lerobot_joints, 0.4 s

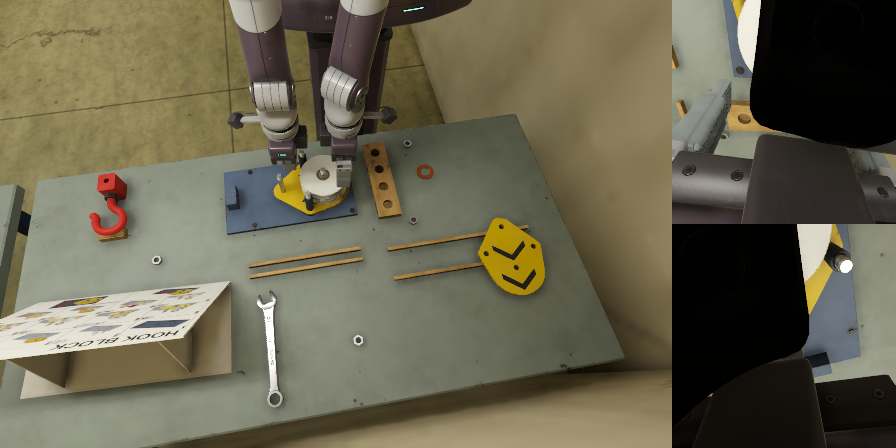R joints 6 18 62 94 0 6 -88, 335 -216 121, 0 0 -100, 99 -13 0, 0. L joints -45 53 12 96 0 18 -53, 351 -101 126, 1 -1 -100, -99 13 -1, 94. Torso joints 893. Base. Camera 792 -180 816, -39 6 -92, 15 99 0
{"right_j1.pos": 5.5, "right_j2.pos": 17.7, "right_j3.pos": 62.3, "right_j4.pos": 93.6, "right_j5.pos": 0.2, "right_j6.pos": 6.4, "right_j7.pos": -88.1, "right_grip.pos": 0, "left_j1.pos": -44.8, "left_j2.pos": 53.2, "left_j3.pos": 12.3, "left_j4.pos": 95.6, "left_j5.pos": 0.0, "left_j6.pos": 18.3, "left_j7.pos": -52.8, "left_grip.pos": 100, "t1.pos": 892.9, "forward.pos": 0.0, "left.pos": 0.0, "turn_left.pos": 0.0}

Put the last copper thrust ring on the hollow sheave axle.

{"right_j1.pos": 5.3, "right_j2.pos": 17.3, "right_j3.pos": 62.2, "right_j4.pos": 93.9, "right_j5.pos": 0.4, "right_j6.pos": 6.7, "right_j7.pos": -88.2, "right_grip.pos": 43, "left_j1.pos": -44.6, "left_j2.pos": 53.1, "left_j3.pos": 12.5, "left_j4.pos": 95.8, "left_j5.pos": 0.0, "left_j6.pos": 17.9, "left_j7.pos": -53.0, "left_grip.pos": 100, "t1.pos": 892.9, "forward.pos": 0.0, "left.pos": 0.0, "turn_left.pos": 0.0}
